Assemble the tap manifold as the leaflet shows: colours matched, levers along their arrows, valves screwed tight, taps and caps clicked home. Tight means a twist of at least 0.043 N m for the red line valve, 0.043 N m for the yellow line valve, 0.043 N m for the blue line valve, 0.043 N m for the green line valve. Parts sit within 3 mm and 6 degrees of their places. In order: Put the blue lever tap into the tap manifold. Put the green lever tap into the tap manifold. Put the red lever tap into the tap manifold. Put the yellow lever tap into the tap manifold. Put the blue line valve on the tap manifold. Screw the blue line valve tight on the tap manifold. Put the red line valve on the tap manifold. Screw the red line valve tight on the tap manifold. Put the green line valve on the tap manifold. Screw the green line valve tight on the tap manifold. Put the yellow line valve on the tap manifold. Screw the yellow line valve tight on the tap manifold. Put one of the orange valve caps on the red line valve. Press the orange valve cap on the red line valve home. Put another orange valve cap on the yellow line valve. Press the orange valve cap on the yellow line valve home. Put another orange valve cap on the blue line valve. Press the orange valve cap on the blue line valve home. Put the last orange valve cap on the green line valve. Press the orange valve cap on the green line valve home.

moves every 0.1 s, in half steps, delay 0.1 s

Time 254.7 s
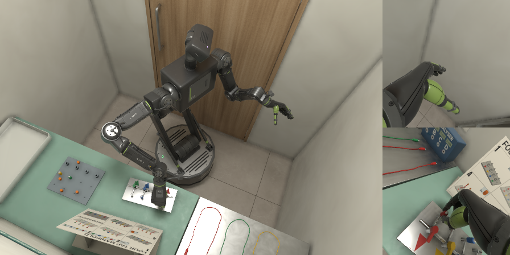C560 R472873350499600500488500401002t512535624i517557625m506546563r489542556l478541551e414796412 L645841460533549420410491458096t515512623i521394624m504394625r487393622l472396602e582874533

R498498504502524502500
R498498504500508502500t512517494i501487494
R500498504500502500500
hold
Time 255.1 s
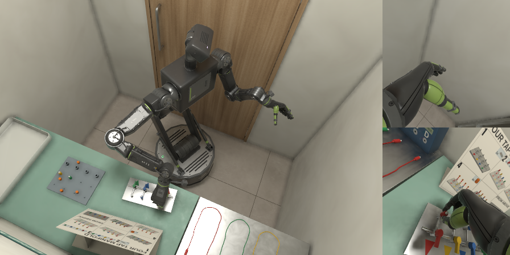C560 R472873350499600500465500406001t510535624i517557625m506546563r490543556l478541551e416805410 L645841460533549420410491458096t515512623i521394624m504394625r487393622l472396602e582874533

hold
Rt512517494i501487495
hold
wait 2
R502498502
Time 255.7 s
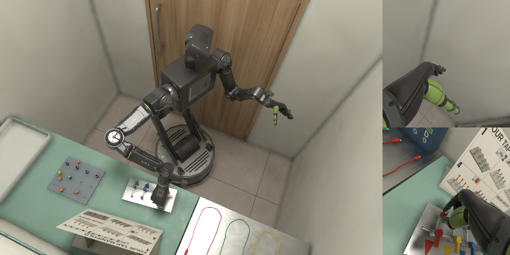C560 R472873350499600500465500406002t512535624i516557625m506546563r490543556l478541551e416805410 L645841460533549420410492458096t515512623i521394624m504394625r487393622l472396602e582874533

hold
hold
R504498500500522500500
R504498500500540500500
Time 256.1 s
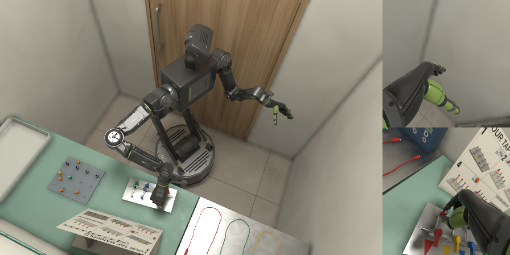C560 R472873350499600500464500407002t513535624i516557625m506546563r490543556l478541551e416805410 L645841460533549419410492458096t515512623i521394624m504394625r487393622l472396602e582874533

R506498500498534500500
R506498500498518500500
hold
R506498498500504498500
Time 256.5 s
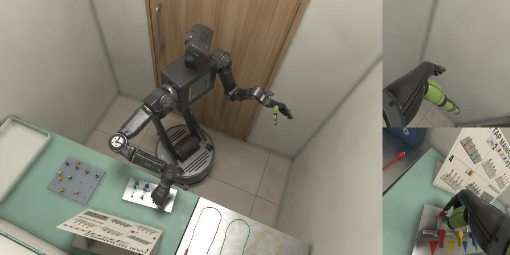C560 R471873351498600500445499416001t513535624i516557625m506546563r490543556l478541551e419813408 L645841460533549420410492458096t515512623i521394624m504394625r487393622l472396602e582874533

hold
hold
R506496498498500500500t506509498i501493498
Rt501500500i500499500
R506494498t501498500i500502500
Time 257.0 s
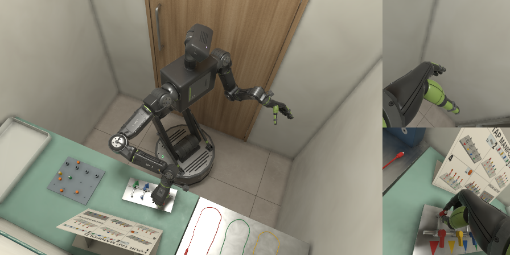C560 R472873351498600501444500417001t512535624i516557625m506546563r490543556l478541551e420814408 L645841460533549419410492458096t515512623i521394624m504394625r487393622l472396602e582874533

R506490500t501496500i499504500
R504472502t502491500i499510500m500500502r500499502l500499501
R494454504t502490500i499511500m500498507r500500504l500499504
R462454515500496500500t502493500i500507500m500499505r500499504l500499503
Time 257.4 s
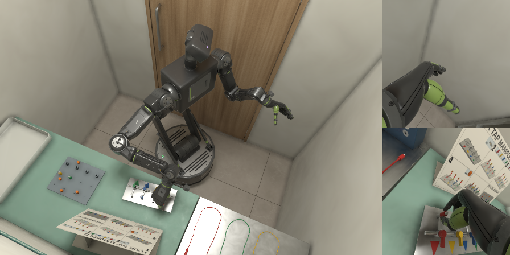C560 R473871350498600500444499417009t513530624i515563625m506546563r490543557l478541551e420814408 L645841460533549420410491458096t515512623i521394624m504394625r487393622l472396602e582874533

R427468526500494500500t501498500m500499506l501499505
R409480531500492500500t501500500m500500505r500497504l501499504e464340549
R403486533502492500500m500499504r500498504l501499504e478354557
R401492535502494498500m500500502r500499504
